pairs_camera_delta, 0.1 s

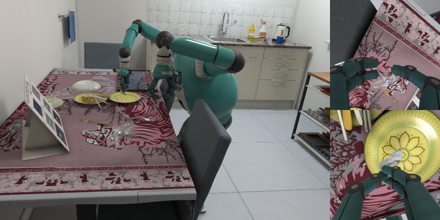R -267 -138 1845, -5 95 30, 29 -28 92, 0, tips 0 -5 145, 12 1 146, -12 3 148. L -15 -48 1160, -6 92 39, -79 19 -58, 21, tips 0 20 130, 12 -18 130, -12 -18 130. Base. Camera 690, 6 -92 -38

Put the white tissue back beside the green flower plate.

R: position x=+4 y=+14 z=+38 rotation rx=+3.9 ry=+0.1 rz=+0.3 thumb thumb_x=+0 thumb_y=+20 thumb_z=-12 index index_x=+0 index_y=-14 index_z=-7 middle middle_x=+0 middle_y=-18 middle_z=-10 | L: position x=+1 y=+0 z=+0 rotation rx=-0.2 ry=+0.0 rz=-0.2 grip=+1 thumb thumb_x=+0 thumb_y=+1 thumb_z=+0 index index_x=+0 index_y=+0 index_z=+0 middle middle_x=+0 middle_y=+0 middle_z=+0 | base forward=+0 left=+0 turn_left=+0.0
